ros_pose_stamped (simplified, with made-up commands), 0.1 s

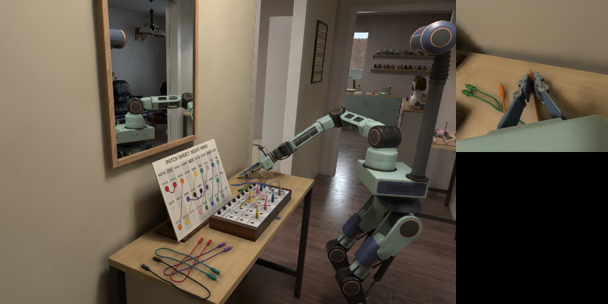R 676 -221 821, 81 11 -57, 15 -99 1, 11. Base. Camera 622 1502 1450, 8 -96 -28, -99 -9 3
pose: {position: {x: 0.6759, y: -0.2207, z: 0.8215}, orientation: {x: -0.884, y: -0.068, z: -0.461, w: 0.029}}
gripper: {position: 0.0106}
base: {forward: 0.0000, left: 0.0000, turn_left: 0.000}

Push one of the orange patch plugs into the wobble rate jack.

pose: {position: {x: 0.6746, y: -0.2203, z: 0.8285}, orientation: {x: -0.885, y: -0.070, z: -0.459, w: 0.035}}
gripper: {position: 0.0000}
base: {forward: -0.0001, left: 0.0002, turn_left: 0.000}
